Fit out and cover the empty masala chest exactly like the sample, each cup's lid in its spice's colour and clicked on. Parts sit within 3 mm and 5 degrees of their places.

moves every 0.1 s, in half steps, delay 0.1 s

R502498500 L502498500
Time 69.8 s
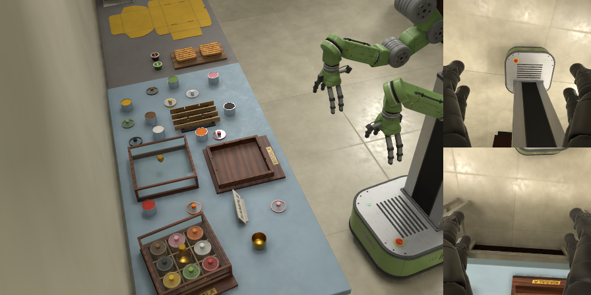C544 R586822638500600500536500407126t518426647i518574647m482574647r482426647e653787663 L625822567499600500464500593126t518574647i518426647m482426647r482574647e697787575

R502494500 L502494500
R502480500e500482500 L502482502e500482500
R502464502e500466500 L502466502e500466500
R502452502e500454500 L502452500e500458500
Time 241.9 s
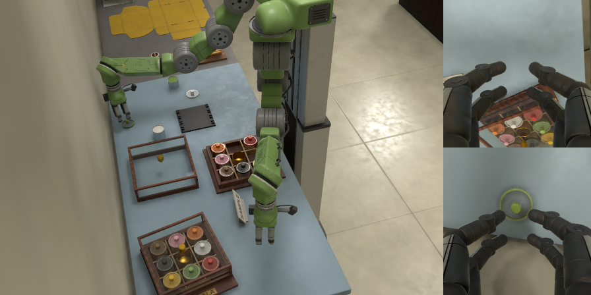C544 R369839648500600500544500410027t518479646i518522646m482521647r482479646e446774656 L513814469500600500490500401028t519522647i518478647m482479647r482521647e522766544

hold
R498516500500500502500
R496534500
R498538502
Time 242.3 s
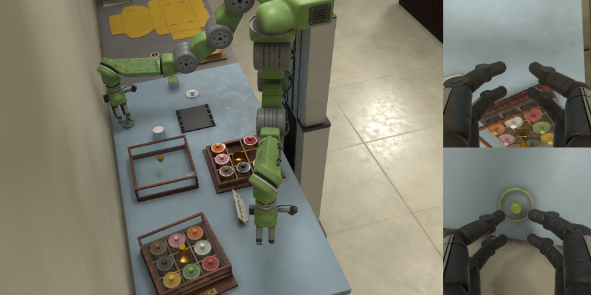C544 R369841648500600500544500410027t518479646i518522646m482521647r482479646e446774656 L513814469499600500490500401028t519522647i518478647m482479647r482521647e522766544

R500532502t500502500i500498501m500497500r500502500
R502520502t500504500i500496501m500495500r500504500
R504508502t500504500m500495500r500505500
Rt500504500i500494500m500495500r500505500
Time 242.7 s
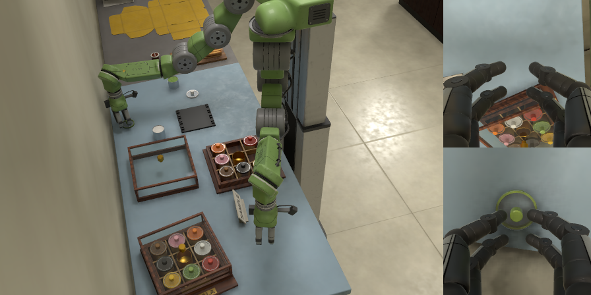C544 R368847648500600500544500410021t518482646i518519647m482517647r482482646e445775656 L513814469500600500490500401028t519522647i518478647m482479647r482521647e522766544

Rt500501500i500497499m500498499r500501500
Rt500508497i500487495m500488495r500511496
Rt500517493i500476489m500476489r500523489
Rt500501500i500498500m500499500r500502500
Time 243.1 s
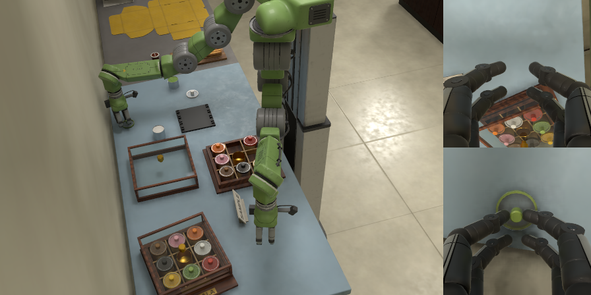C544 R368847648499600500544500410011t518486646i518513645m482506643r482493643e445775656 L513814469500600500490500401028t519522647i518478647m482479647r482521647e522766544

Rt500508497i500488496m500496499r500505498
Rt500515493i500479490m500487493r500514493
Rt500514494i500479490m500486493
R502496502t500512496i500483493m500490496r500510496
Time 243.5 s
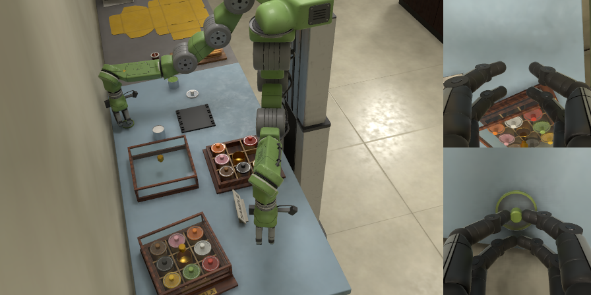C544 R368847648499600500544500410010t518486646i518513646m482505643r482494643e445775656 L513814469500600500490500401028t519522647i518478647m482479647r482521647e522766544

R507478510t500511496i500485494m500492497r500508497
R516458519t500510496i500486494m500493497r500507497
R531452540t500508496i500488495m500496498r500505498
R545452561t500506498i500491497m500499500r500502500
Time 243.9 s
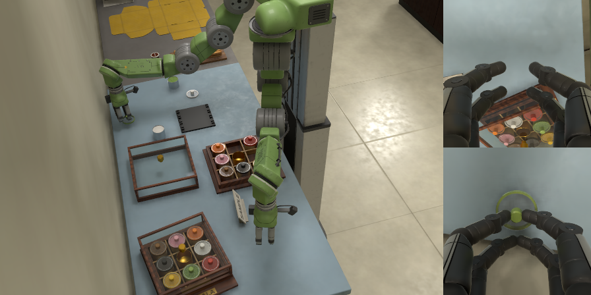C544 R371840652499600500544501410011t518486646i518513646m482506643r482494643e449777658 L513814469500600500490500401028t519522647i518478647m482479647r482521647e522766544

R556462574t500505499i500493498m500500501r500500501
R560472580t500504499i500494498m500501501
R561480582i500495498m500501500r500499500
R561484582t500503499i500496499m500502501r500498501
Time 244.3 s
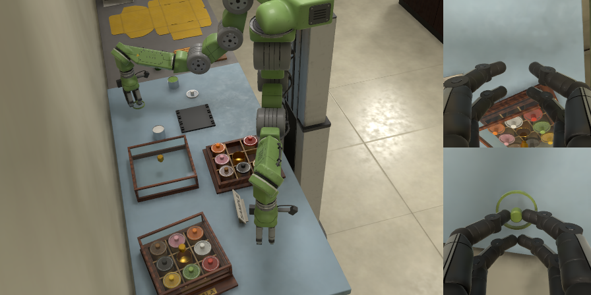C544 R382833667498600500544501410012t518485647i518513646m482507645r482493645e458781663 L513814470499600500490500401028t519522647i518478647m482479647r482521647e522766544

R563488581t500502499i500497499m500503501r500497501
R563492583i500498499m500503501r500496501
R563494583500500496500t500501499m500503500
R563496583i500498499m500503500
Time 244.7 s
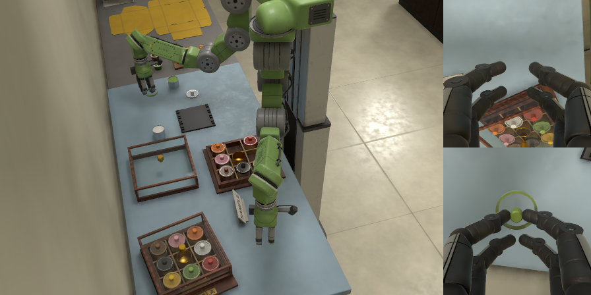C544 R395831684499600500544500410013t518485647i518514646m482510645r482489646e469784668 L513814469500600500490500401028t519522647i518478647m482479647r482521647e522766544

R563496583i500497499m500501500
R563498581t500505499i500493498m500496499r500504499
R558500578t500509497i500488495m500490496r500509496
R554500572t500510496i500486494m500489495r500511495
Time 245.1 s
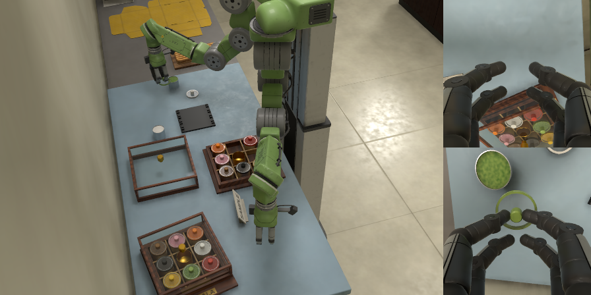C544 R410830704500600499544500410012t518486646i518513646m482508644r482492645e478785672 L513814470499600500490500401028t519522647i518478647m482479647r482521647e522766544

R543500557t500508497i500488496m500494498r500507498
R531500540t500506498i500491497m500499500r500502500
R518500521t500505499i500493498m500500501r500500501
Rt500504499i500494498m500501501r500498500
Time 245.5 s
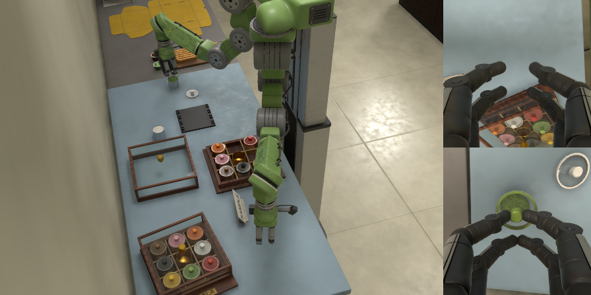C544 R417830712500600499544499410011t518486646i518513646m482507644r482493644e481785673 L513814470500600500490500401028t519522647i518478647m482479647r482521647e522766544

Rt500503499i500496499m500502501r500497501
Ri500497499m500503501r500497501
R500500500t500502499m500503501r500497501
R496510498502500502500i500498499m500503501
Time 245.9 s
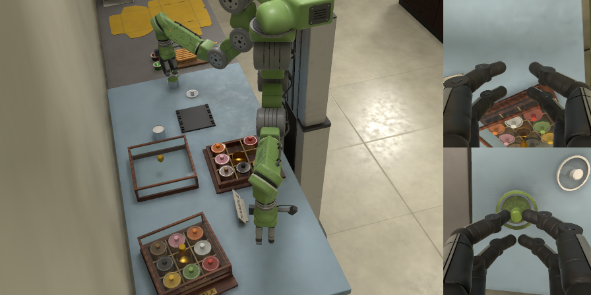C544 R417830713500600500544500410012t518486647i518514647m482509645r482490645e481785673 L513814470500600500490500401028t519522647i518478647m482479647r482521647e522766544

R490520497r500498501
R492522497502500502500t500501499
R496522498t500504499i500493498m500497499r500503499
R500522500t500514494i500480491m500484492r500517492
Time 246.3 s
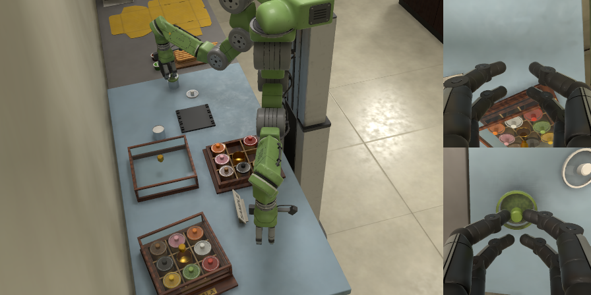C544 R415835712499600501545501410013t518485646i518514647m482511646r482488646e480786673 L513814470500600500490500401028t519522647i518478647m482479647r482521647e522766544

R502524500t500525487i500465480m500469481r500531481
R502526500t500532481i500457470m500464474r500536474
R504526500t500529482i500459472m500467476r500533476
R504526500t500529483m500468477
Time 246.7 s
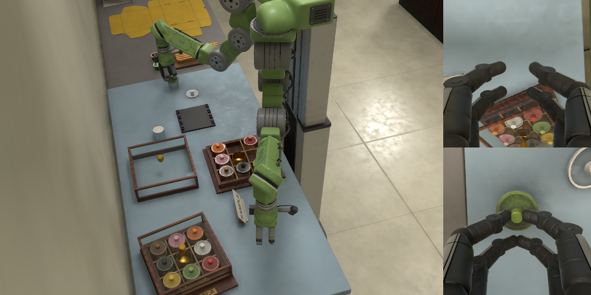C544 R415838712499600502544502410009t518488645i518512645m482504643r482495643e481787673 L513814469499600500490500401028t519522647i518478647m482479647r482521647e522766544

R502522500t500529482i500459472m500468476
R502508500t500531482i500458471m500466475r500534474
R502494500
R502480500
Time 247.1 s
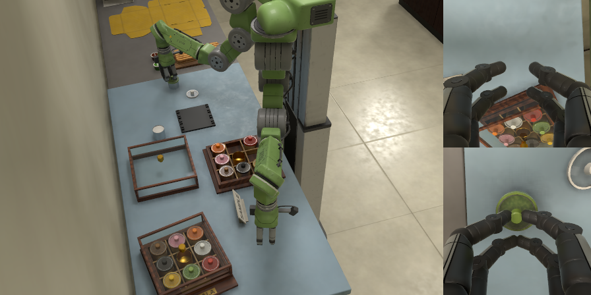C544 R415838712499600502545502410008t519488645i518512645m482504643r482495643e481787673 L513814469499600500490500401028t519522647i518478647m482479647r482521647e522766544

R502472502t500529483i500460473m500469477r500532477
R504478500t500523488i500467481m500475485r500525484
Rt500517492i500475488m500483491r500517491
Rt500516493i500476489m500485492r500516492
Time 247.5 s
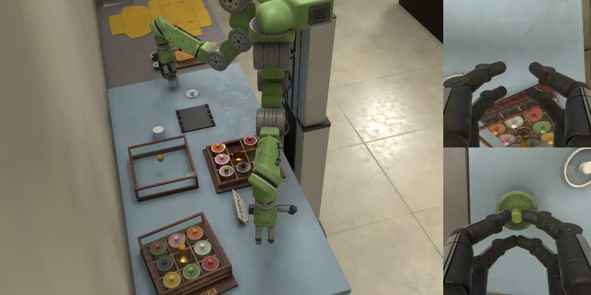C544 R415834712499600502545502410009t519487645i518512645m482504643r482495643e481786673 L513814470500600500490500401028t519522647i518478647m482479647r482521647e522766544

Rt500519491i500472485m500480489r500520489
Rt500522488i500468481m500477485r500524485
Rt500525486i500465478m500474482r500527482
Rt500527484i500462475m500471479r500530479
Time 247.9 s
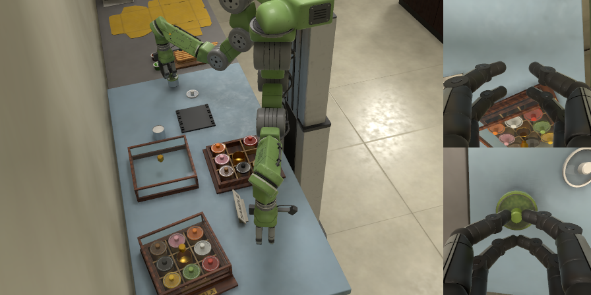C544 R415834712499600501545502410009t519487646i518512646m482504643r482494643e481786673 L513814470500600500490500401028t519522647i518478647m482479647r482521647e522766544

Rt500529483i500459472m500468477r500533476
R502482496
R501460486t499530482i500458471m500468476r500533475
R495446462
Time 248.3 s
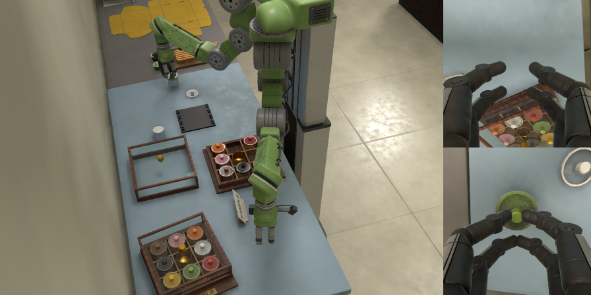C544 R415832711499600501544502410009t519487645i518512646m482504643r482495643e481786673 L513814470500600500490500401028t519522647i518478647m482479647r482521647e522766544

R491444435
R487450415
R484462401
R482474397
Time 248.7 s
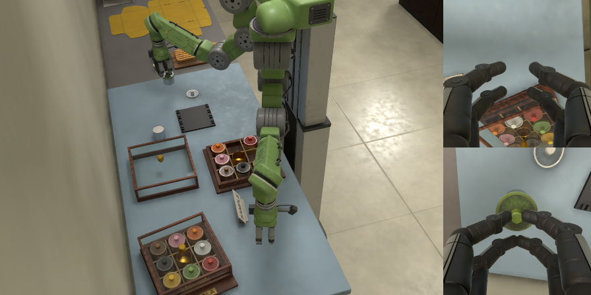C544 R412821696499600502544502410008t518488645i518512646m482504643r482495643e481783669 L513814470500600500490500401028t519522647i518478647m482479647r482521647e522766544

R482480395
R484484395
R488488395
R496490394t501529483r500533476
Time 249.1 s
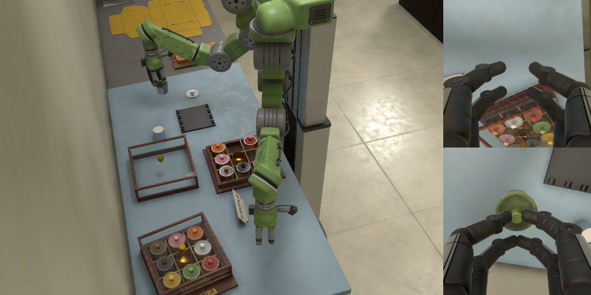C544 R408817673499600502544502410008t518488645i518512646m482504643r482495643e480781664 L513814469500600500490500401028t519522647i518478647m482479647r482521647e522766544

R502492394
R508494395
R516496394496500498500
R528498401
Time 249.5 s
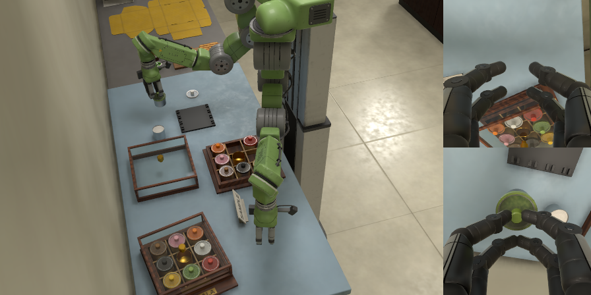C544 R408815650499600502544502410008t519488645i518512646m482504643r482495643e480781659 L513814469500600500490500401028t519522647i518478647m482479647r482521647e522766544

R543498410
R566498427
R588500445
R599500456
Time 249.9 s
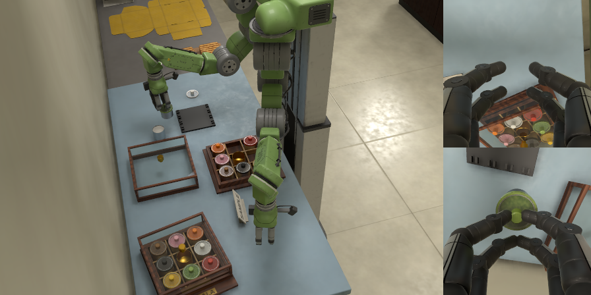C544 R419815631499600501544501410008t519488645i518512646m482504643r482495643e485780656 L513814469500600500490500401028t519522647i518478647m482479647r482521647e522766544

R601498460
R599500460
R597502458
R597502456
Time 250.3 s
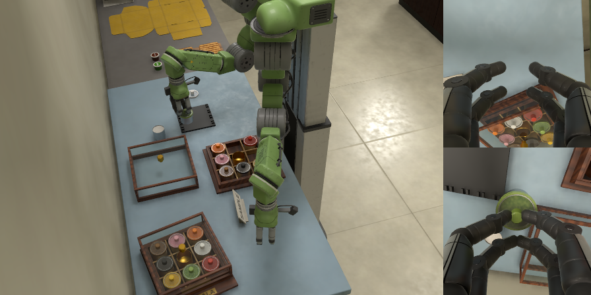C544 R441815621499600501544501410008t519488645i518512646m482504643r482495643e499781660 L513814469500600500490500401028t519522647i518478647m482479647r482521647e522766544

R597500454
R597500452
R596500448
R594500447
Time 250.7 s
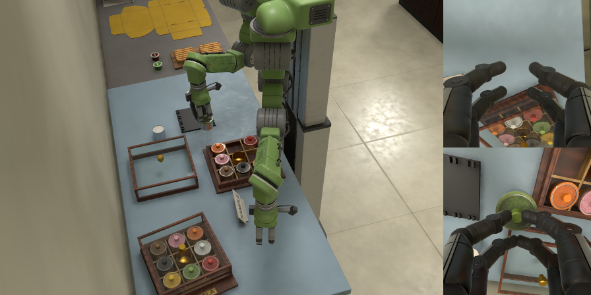C544 R461815610499600501544501410008t519488645i518512646m482504643r482495643e505780667 L513814469500600500490500401028t519522647i518478647m482479647r482521647e522766544

R588500447
R573500454
R555500466
R532500479
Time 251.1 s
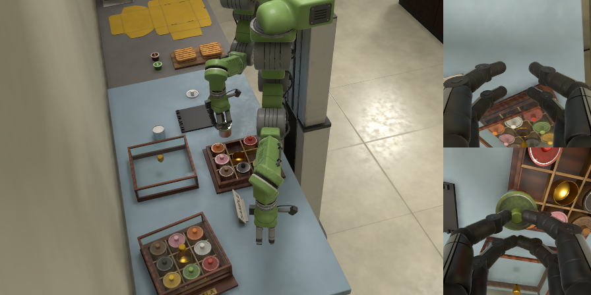C544 R479815599499600501544502410008t519488645i518512646m482504643r482495643e502780667 L513814469500600500490500401028t519522647i518478647m482479647r482521647e522766544

R513498493
R502498502498500498500
R500500504
hold
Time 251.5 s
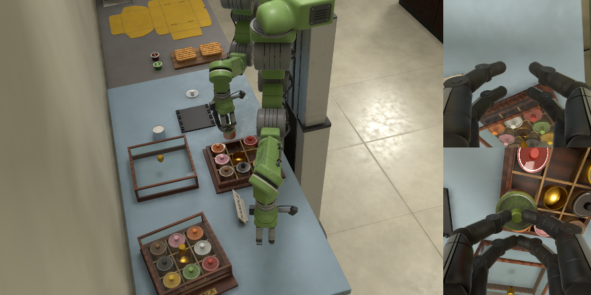C544 R481815597500600500544501410008t519488645i518512646m482504643r482495643e502780666 L513814469499600500490500401028t519522647i518478647m482479647r482521647e522766544

hold
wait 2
R498500502
hold
hold
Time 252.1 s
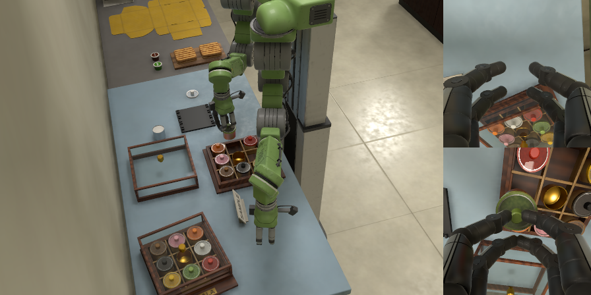C544 R481815597500600500544500410008t519488645i518512646m482504643r482495643e502780666 L513814469499600500490500401028t519522647i518478647m482479647r482521647e522766544

hold
B497504500
B488513500
B476524500
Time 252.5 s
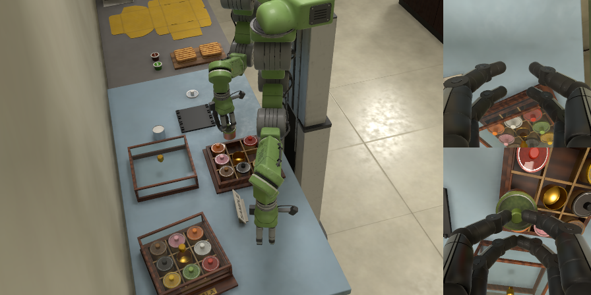C544 R482815597500600500544500410008t519488645i518512646m482504643r482495643e502780666 L513814469500600500490500401028t519522647i518478647m482479647r482521647e523766544

L512502495 B468532500
B465535500
B467533500
B475525500
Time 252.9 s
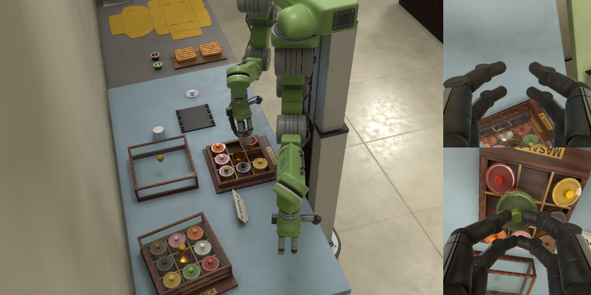C544 R500815586500600500544500410008t519488645i518512646m482504643r482495643e517780657 L532814458499600500490500401028t519522647i518478647m482479647r482521647e538766535

B487513500
hold
hold
hold
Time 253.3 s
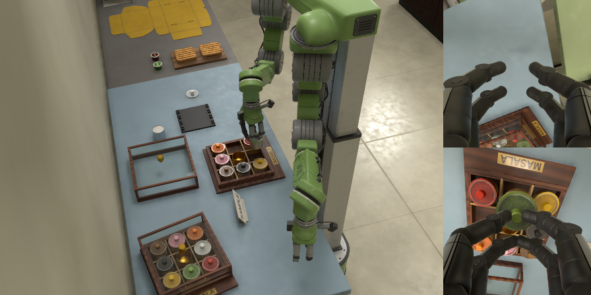C544 R505815583500600500544500410008t519488645i518512646m482504643r482495643e526781652 L536814455499600500490500401028t519522647i518478647m482479647r482521647e546766531

hold
hold
hold
hold
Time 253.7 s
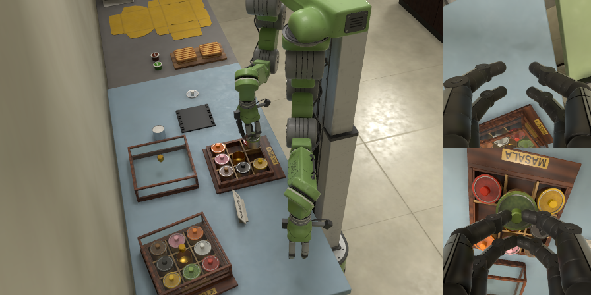C544 R504815583500600500544500410008t519488645i518512646m482504643r482495643e525780652 L536814455500600500490500401028t519522647i518478647m482479647r482521647e546766530

hold
hold
hold
hold
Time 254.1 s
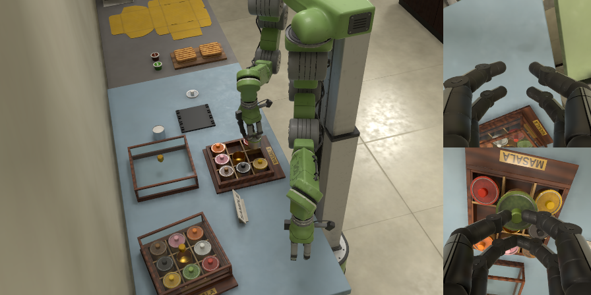C544 R505815583500600500544500410008t519488645i518512646m482504643r482495643e526780652 L537814455499600500490500401028t519522647i518478647m482479647r482521647e546766530

R502504502t499528484i501458470
R504508502
hold
hold
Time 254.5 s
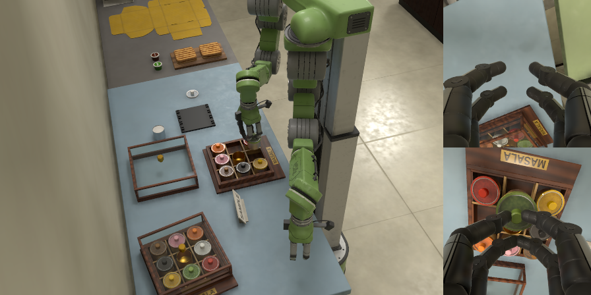C544 R505817583500600500544500410008t518487645i518512645m482504643r482495643e526781652 L537814455499600500490500401028t519522647i518478647m482479647r482521647e546766530

hold
hold
R502518502498500498500e503506508
R506538502
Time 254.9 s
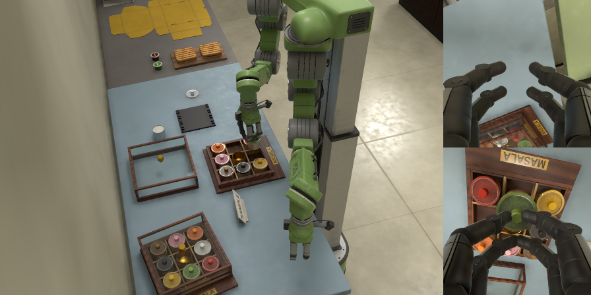C544 R505817583500600500544500410008t518487645i518512645m482504643r482495643e526781652 L537814455500600500490500401028t519522647i518478647m482479647r482521647e546766530

R506550502e503518512
R502554502
R502552502
R500542502
